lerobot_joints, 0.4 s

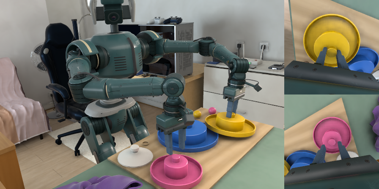R joints 82 33 -77 65 -99 94 -137, 586 -240 105, 0 2 -100, -20 -98 -2, 40. L joints 91 27 -99 65 -79 81 -141, 571 163 82, -6 -10 -99, 4 -99 9, 32. Torso joints 422. Base. Camera 1022 -797 526, -68 66 -32, 71 71 -5
{"right_j1.pos": 81.6, "right_j2.pos": 33.0, "right_j3.pos": -76.9, "right_j4.pos": 65.4, "right_j5.pos": -99.3, "right_j6.pos": 94.0, "right_j7.pos": -137.0, "right_grip.pos": 36, "left_j1.pos": 90.9, "left_j2.pos": 26.6, "left_j3.pos": -99.5, "left_j4.pos": 64.9, "left_j5.pos": -79.0, "left_j6.pos": 81.3, "left_j7.pos": -140.6, "left_grip.pos": 29, "t1.pos": 421.7, "forward.pos": 0.0, "left.pos": 0.0, "turn_left.pos": 0.0}

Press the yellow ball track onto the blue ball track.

{"right_j1.pos": 81.6, "right_j2.pos": 33.0, "right_j3.pos": -76.9, "right_j4.pos": 65.4, "right_j5.pos": -99.3, "right_j6.pos": 94.0, "right_j7.pos": -137.0, "right_grip.pos": 36, "left_j1.pos": 92.6, "left_j2.pos": 26.8, "left_j3.pos": -98.8, "left_j4.pos": 65.5, "left_j5.pos": -78.3, "left_j6.pos": 83.1, "left_j7.pos": -140.0, "left_grip.pos": 0, "t1.pos": 421.8, "forward.pos": 0.1, "left.pos": 0.0, "turn_left.pos": 0.0}
